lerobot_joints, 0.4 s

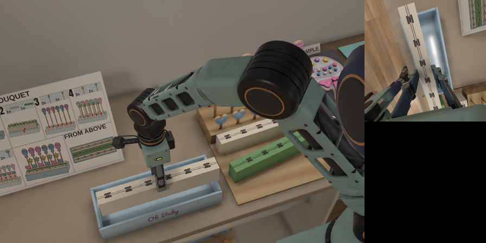R joints -54 36 -14 100 11 45 -54, 395 352 156, 0 -1 -100, 100 0 0, 39. Torso joints 435. Base. Camera -210 452 1095, 62 -18 -76, -32 -95 -3
{"j1.pos": -54.4, "j2.pos": 36.5, "j3.pos": -13.6, "j4.pos": 99.7, "j5.pos": 10.9, "j6.pos": 45.2, "j7.pos": -54.5, "grip.pos": 28, "t1.pos": 434.8, "forward.pos": 0.0, "left.pos": 0.0, "turn_left.pos": 0.0}

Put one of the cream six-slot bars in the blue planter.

{"j1.pos": -54.3, "j2.pos": 38.4, "j3.pos": -12.8, "j4.pos": 99.1, "j5.pos": 11.5, "j6.pos": 43.3, "j7.pos": -54.3, "grip.pos": 22, "t1.pos": 434.9, "forward.pos": -0.1, "left.pos": -0.1, "turn_left.pos": 0.0}
